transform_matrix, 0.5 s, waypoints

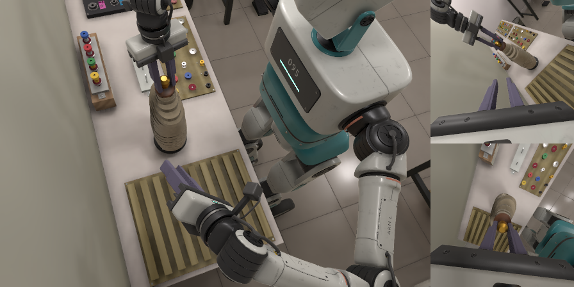R 430 -128 336, -2 12 -99, -98 -20 0, 29. L 499 125 404, 15 -82 -55, -62 35 -70, 25. Base. Camera 553 338 1057, -23 -33 -92, -92 39 8
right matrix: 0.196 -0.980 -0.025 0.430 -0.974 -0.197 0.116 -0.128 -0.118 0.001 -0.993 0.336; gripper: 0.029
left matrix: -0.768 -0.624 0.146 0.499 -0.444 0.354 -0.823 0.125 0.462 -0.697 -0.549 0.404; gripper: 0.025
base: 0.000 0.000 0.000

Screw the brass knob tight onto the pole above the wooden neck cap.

right matrix: -0.431 -0.901 0.050 0.432 -0.894 0.434 0.108 -0.128 -0.119 0.001 -0.993 0.335; gripper: 0.042
left matrix: -0.767 -0.624 0.146 0.500 -0.445 0.354 -0.823 0.125 0.462 -0.696 -0.549 0.404
